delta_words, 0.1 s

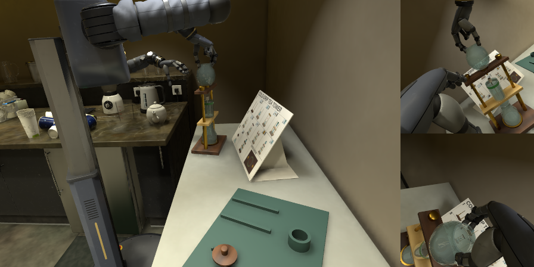R 18 115 1142, 7 99 -7, 92 -4 39, 47, tips 12 13 124, 24 75 126, 7 75 126, -10 43 56, -22 42 51. L -139 192 1297, 39 83 -40, -74 54 39, 96, tips 15 12 123, 21 -106 124, 4 -106 125, -13 -107 122, -28 -104 102. Camera 1383, -3 37 93, 100 7 0

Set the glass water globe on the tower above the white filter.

R left 1 down 4 near 1 close 15t503530493i498484497m499485495r500500500l500500500 L right 0
